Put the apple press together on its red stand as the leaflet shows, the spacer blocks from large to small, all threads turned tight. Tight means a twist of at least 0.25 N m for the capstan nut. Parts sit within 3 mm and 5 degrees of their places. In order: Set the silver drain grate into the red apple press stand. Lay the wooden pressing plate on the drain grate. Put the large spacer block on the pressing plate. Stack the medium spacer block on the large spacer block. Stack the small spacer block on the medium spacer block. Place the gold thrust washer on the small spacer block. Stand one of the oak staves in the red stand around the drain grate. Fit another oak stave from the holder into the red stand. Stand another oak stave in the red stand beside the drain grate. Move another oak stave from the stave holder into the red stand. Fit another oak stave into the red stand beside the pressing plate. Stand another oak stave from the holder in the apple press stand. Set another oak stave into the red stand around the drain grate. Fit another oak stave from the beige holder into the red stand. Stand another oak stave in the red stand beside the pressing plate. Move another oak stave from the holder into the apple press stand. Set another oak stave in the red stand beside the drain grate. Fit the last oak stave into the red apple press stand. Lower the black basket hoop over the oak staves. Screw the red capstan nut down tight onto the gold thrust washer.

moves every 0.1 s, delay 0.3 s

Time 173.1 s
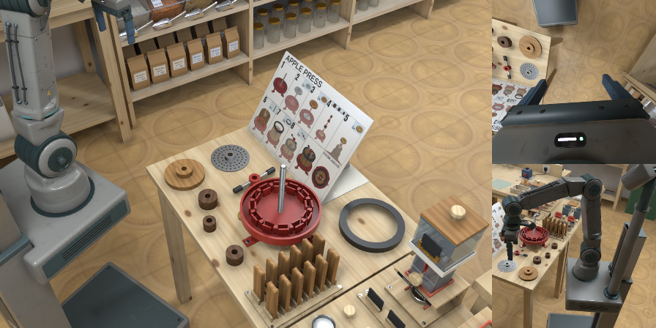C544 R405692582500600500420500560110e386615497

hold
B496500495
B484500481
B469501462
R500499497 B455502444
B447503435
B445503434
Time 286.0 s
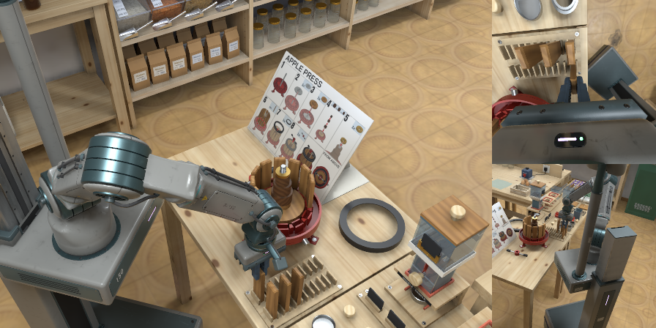C544 R507761425500600500416500446011e448642397

R503462505500501500500e483485506
R507456512500504500500e486485510
R517461525500513500500
R525470538500523500500
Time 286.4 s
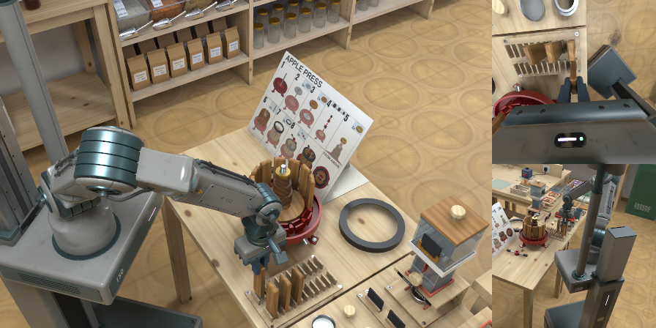C544 R507751426500600500415500447011e443638399

R531478546500530500500
R531483546500534500500
R531486546500536500500
R531488546500536500500
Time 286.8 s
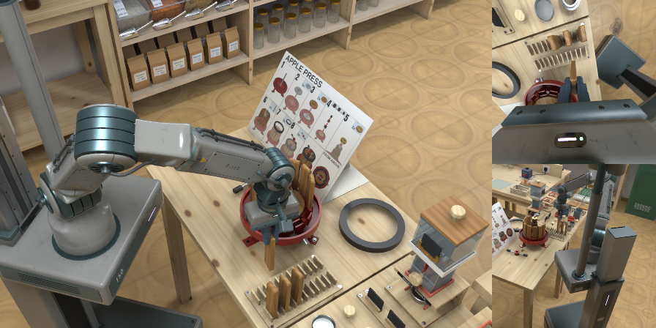C544 R515739437500600500405500468011e444635406

R532490548500535500500
R532491548500533499500
R529496544500523499500
R524501537500513499500e525518520
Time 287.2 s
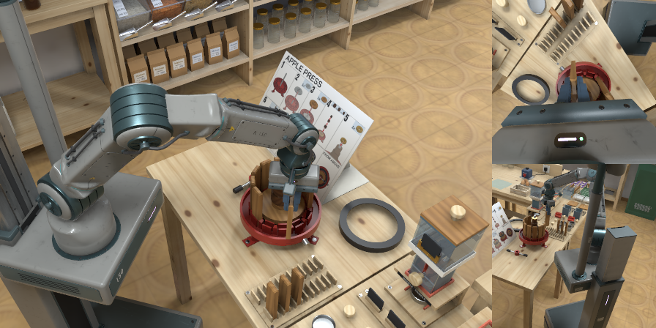C544 R529733459499600500403499524011e458636424

R516509523e519516511
R508514510501502500500
R502511502
hold
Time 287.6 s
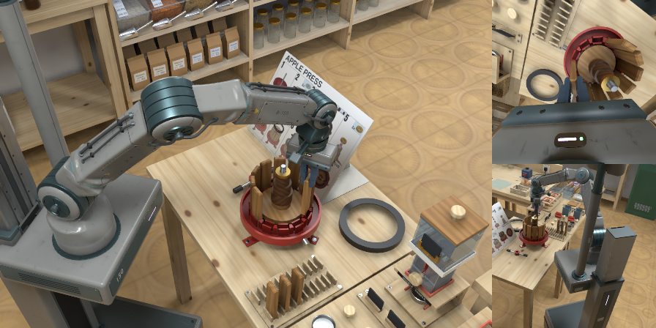C544 R539732474500600499411500546011e466641432

hold
hold
R500506499
R500512499
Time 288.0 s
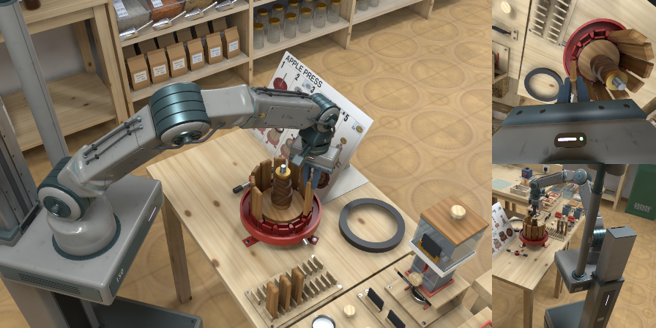C544 R540736475500600500411500546011e470644433

R499516499
R499516500
R499515500
R500512500
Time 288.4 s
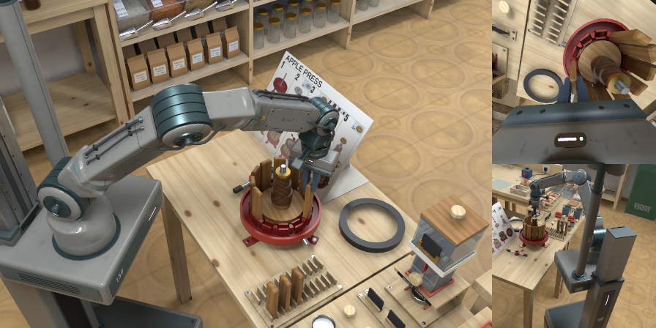C544 R540740475500600500411500546011e471645433

R500506500
hold
hold
R500500499500499500513
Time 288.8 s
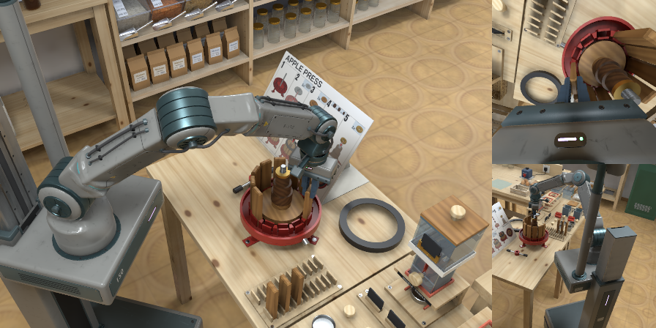C544 R540745475500600500411500546011e472647433

hold
R500500500500500500500
hold
R500498500
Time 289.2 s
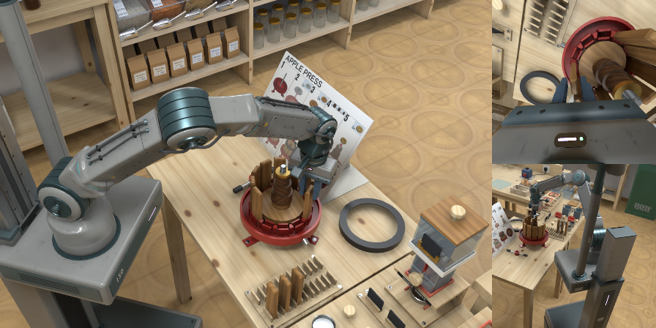C544 R540745475500600500411500546024e472647433

R500488500
R499478498
R498476491
R496482480500497500500
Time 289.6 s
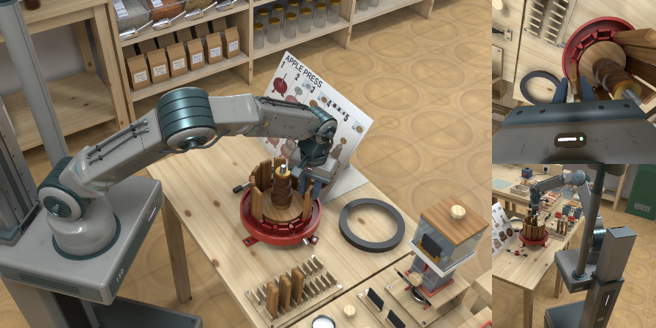C544 R540745475500600500411500546024e472647433

R493491464500488500500
R490498452500478500500
R489503448500471500500
R490506450500467500500e486502463
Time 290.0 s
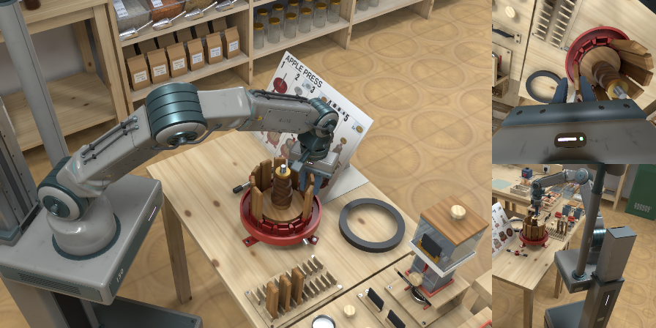C544 R538736467500600500408500540024e467642429

R490508452500464500500e487506463
R490510452500464500500e487508464
R490513452499464500500e488509465
R491517453499466500500
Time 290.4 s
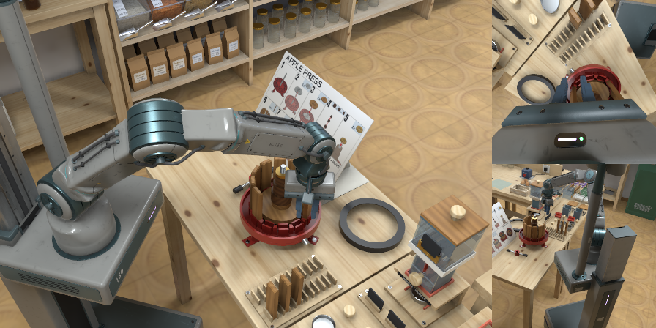C544 R535737448500600500400500502024e462641418

R492527460500475500500
R494535470500486500500
R497536484500494500500
R499531495
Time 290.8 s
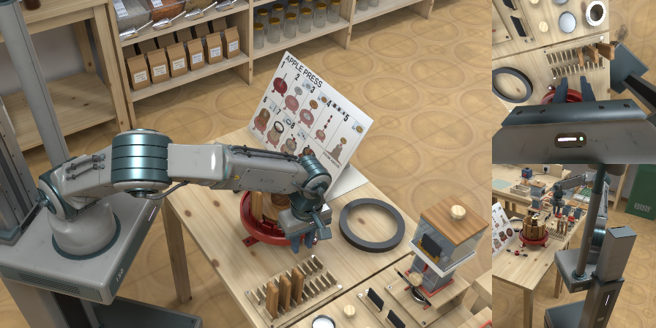C544 R531745427500600500413500451024e456647400

R500523500
R500516500
R500508500
hold
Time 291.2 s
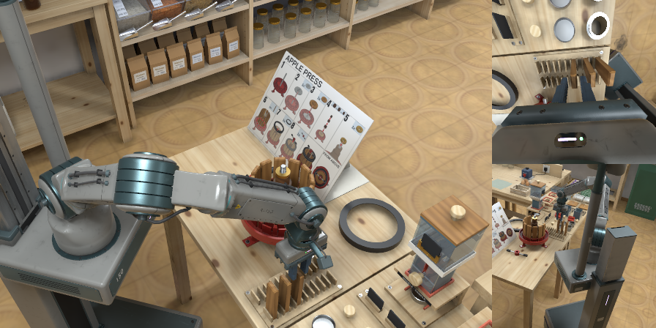C544 R530758423500600500416500446024e459652397

hold
hold
R500500500500500500476
hold
hold
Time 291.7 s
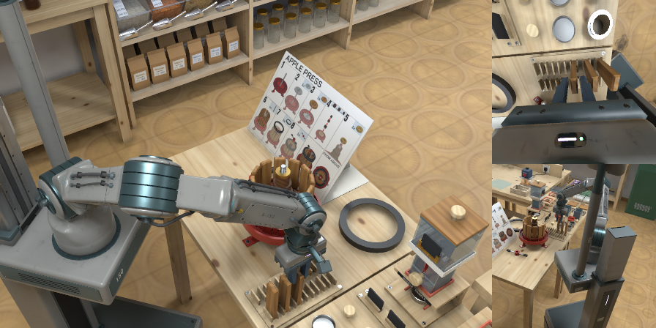C544 R530761423500600500416500447024e460654397

hold
R500494500
R500483500
R499469502500499500500
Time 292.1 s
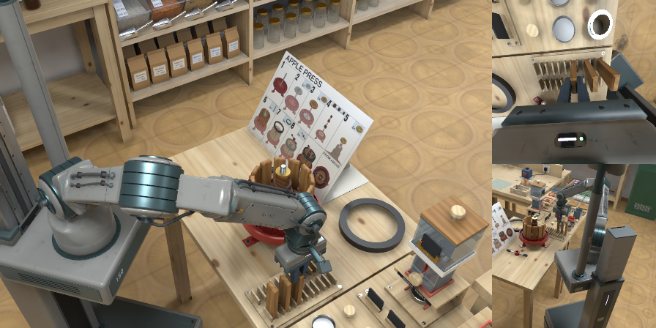C544 R530761423500600500416500447011e460654397

R497457506
R493455518500494500500e484479509
R488462534500487500500e487481512
R484472547500481500500e492484515
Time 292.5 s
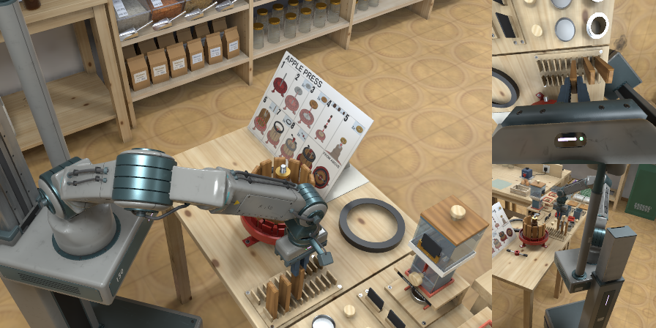C544 R529752423500600500416500446011e458651397

R482478553500478501500e496486516
R481482555500477501500e499489516
R480485556500477500500e502491516
R481490552500481500500e504493517
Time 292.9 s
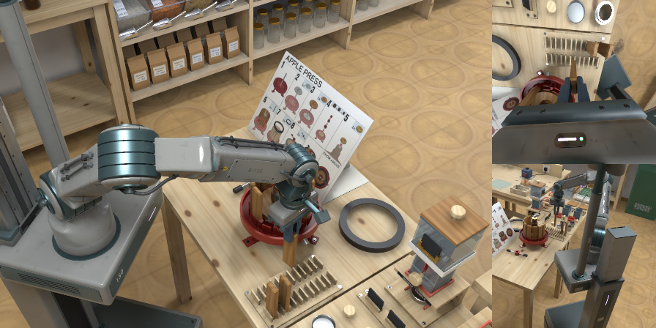C544 R523736441500600500431500427011e452641404

R484497545500489500500
R489505532501495500500
R494512517
R498513506
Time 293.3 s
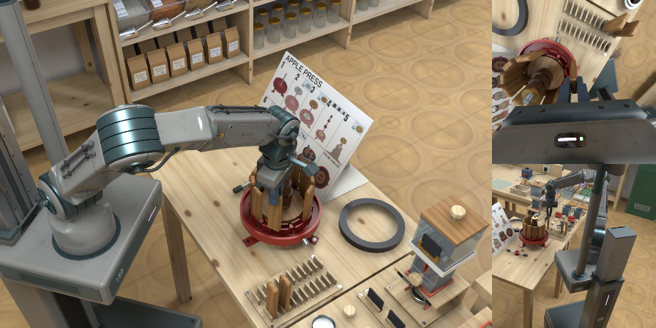C544 R516732460500600499452500412011e452638409

R500507501
R500502500
hold
hold
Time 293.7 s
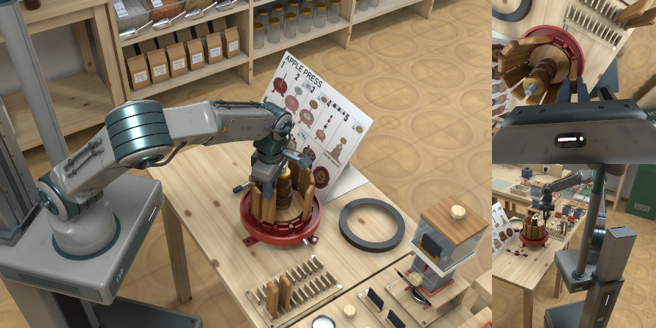C544 R514736467500600500454501411011e456638413

hold
R500506500
R500512501
R500516501
R500516501
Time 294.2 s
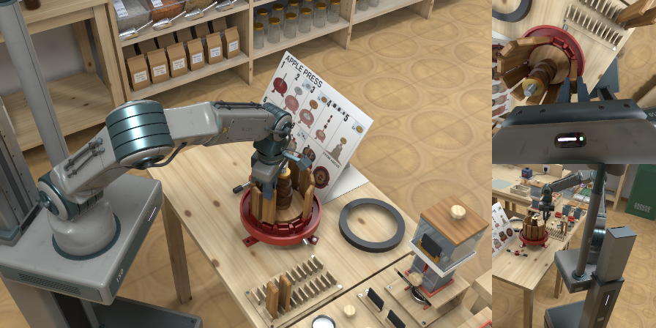C544 R514736467501600500454501411011e456639413

R500514500
R500511500
R500506500
R500502500
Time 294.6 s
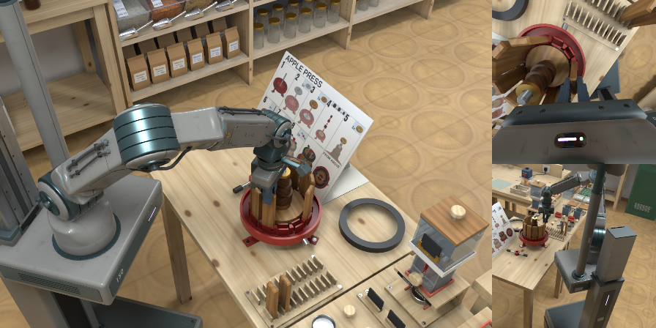C544 R514742467500600500454500411011e458641413

hold
hold
R500500500500500500513
hold
hold
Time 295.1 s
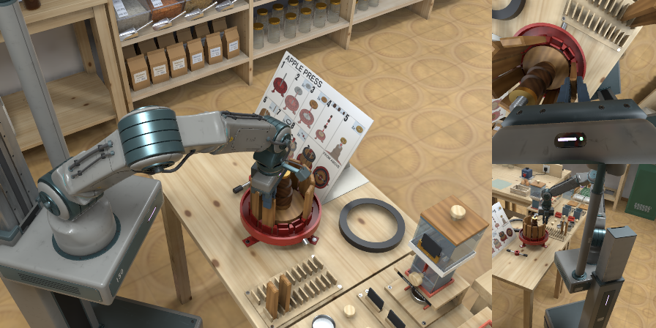C544 R514745467500600500454500411011e460642413

hold
R500493500
R500480500
R500470495
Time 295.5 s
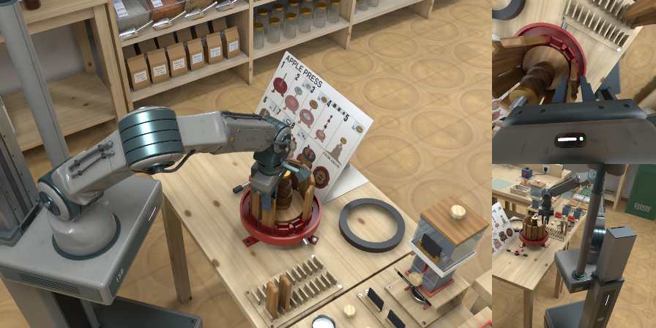C544 R514745467500600500454500411024e460642413

R502465487500502500500
R504473472500506501500
R507488455500512501500e483497482
R509504442500517500500e487503478
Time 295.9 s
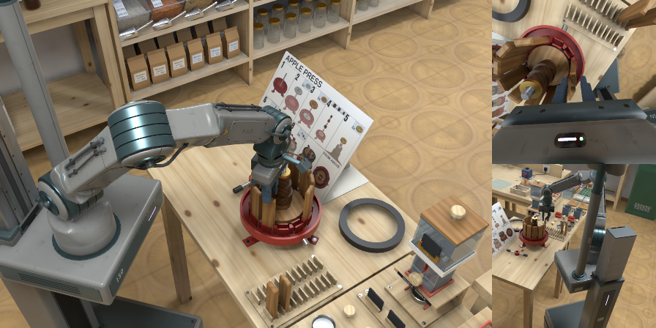C544 R514736466501600500454500411024e456639413

R510514438500520500500e490506478
R510520439500522500500e494509480
R510524440500522500500e498511481
R508530446499519500500e503515481
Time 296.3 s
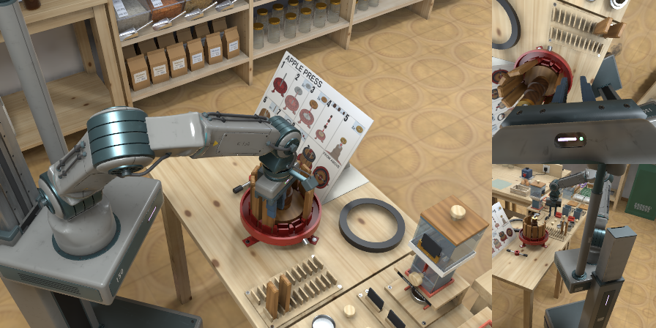C544 R518734443500600500435500424024e448638404

R507537456499513500500e508519482
R505540472500507500500
R503537487
R500530497
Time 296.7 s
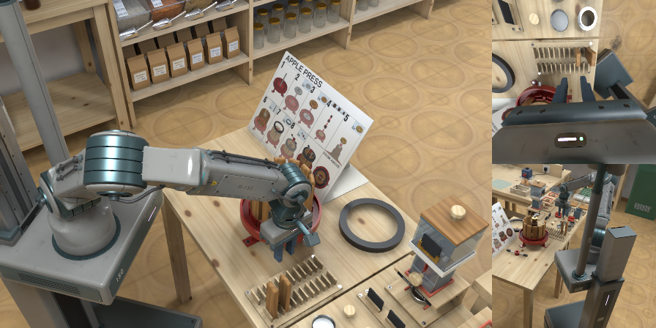C544 R521744423500600500418500443024e448642398

R499522501
R500513500
R500505500
hold
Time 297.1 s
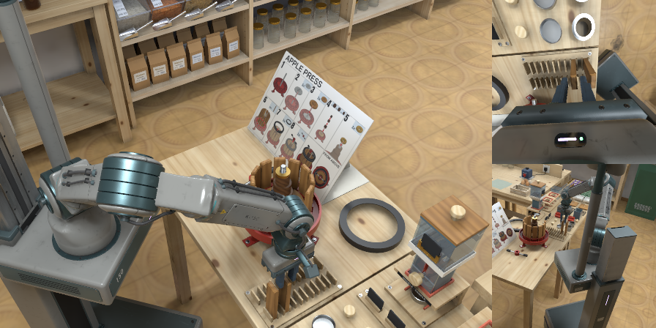C544 R522759418499600500416500446024e454650394

hold
hold
R500500500500500500476
hold
hold
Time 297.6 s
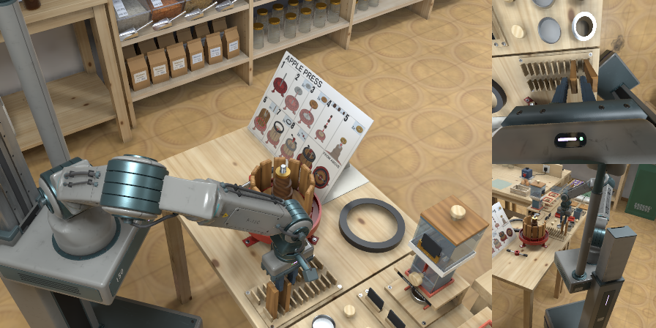C544 R522761418500600500416500446024e454651394

hold
R500494500
R500484500
R501470502500501500500
R501459506500503500500
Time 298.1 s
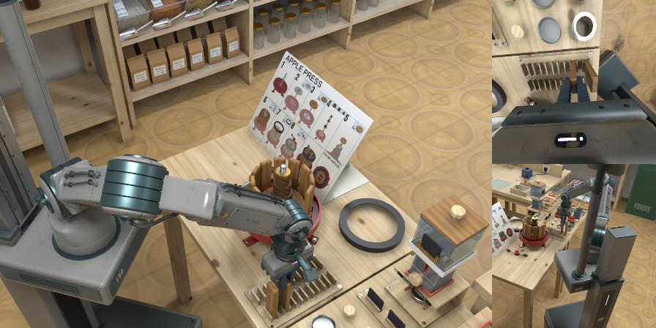C544 R522760418500600500416500446011e454650394

R503458515500510500500
R505466526500520500500
R507477532500529500500e505486525
R508484531500533500500e507490524
